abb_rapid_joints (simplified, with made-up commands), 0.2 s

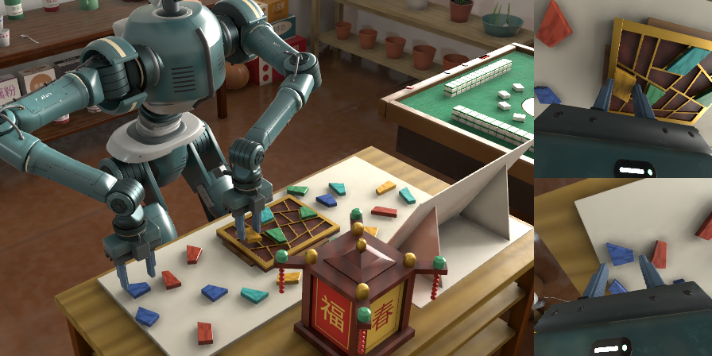R joints 100 85 -121 113 -98 70 -143, 351 -419 55, 0 0 -100, 14 99 0, 54. L joints 87 -14 -106 65 -86 75 69, 421 -145 62, 0 0 -100, 17 99 0, 33. Torso joints 346. Base. Camera 1298 -1035 991, -57 62 -53, 74 67 -1
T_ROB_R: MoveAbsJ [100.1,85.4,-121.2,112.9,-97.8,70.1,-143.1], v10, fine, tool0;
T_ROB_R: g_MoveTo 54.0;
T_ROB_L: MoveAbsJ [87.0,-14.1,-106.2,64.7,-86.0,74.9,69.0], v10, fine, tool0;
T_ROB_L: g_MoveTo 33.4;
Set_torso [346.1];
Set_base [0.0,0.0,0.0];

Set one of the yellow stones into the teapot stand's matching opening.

T_ROB_R: MoveAbsJ [98.7,84.2,-121.8,111.9,-98.3,68.4,-142.8], v30, fine, tool0;
T_ROB_L: MoveAbsJ [86.2,-14.5,-106.7,63.7,-86.3,74.5,68.3], v20, fine, tool0;
T_ROB_L: g_MoveTo 29.1;
Set_base [0.0,-0.3,0.0];
